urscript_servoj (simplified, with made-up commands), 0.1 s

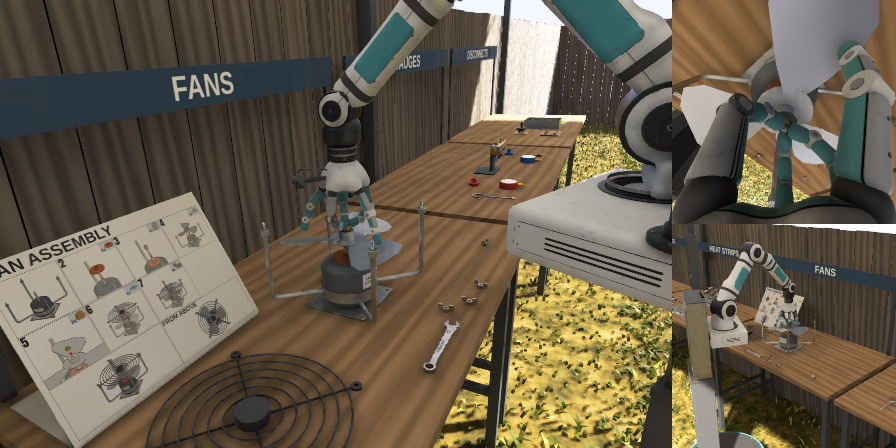R joints -29 32 104 0 45 95, 527 257 174, 0 0 -100, 40 -92 0, 9, tips 0 -12 132, 90 -30 145, 8 10 132, -7 11 132, -90 -30 145. Torso joints 791. Base. Camera -226 779 526, 78 -51 -35, -57 -82 -6
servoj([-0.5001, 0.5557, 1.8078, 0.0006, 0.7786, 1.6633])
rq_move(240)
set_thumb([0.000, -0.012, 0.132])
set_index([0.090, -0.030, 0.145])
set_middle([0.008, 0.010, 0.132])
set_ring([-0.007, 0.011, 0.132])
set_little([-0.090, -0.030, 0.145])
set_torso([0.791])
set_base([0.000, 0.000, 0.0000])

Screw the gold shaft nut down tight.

servoj([-0.4986, 0.5552, 1.8088, 0.0021, 0.7788, 2.1236])
rq_move(255)
set_thumb([0.000, -0.007, 0.128])
set_index([0.089, -0.029, 0.145])
set_middle([0.006, 0.008, 0.129])
set_ring([-0.005, 0.006, 0.129])
set_little([-0.091, -0.030, 0.145])
set_base([0.000, 0.000, -0.0001])
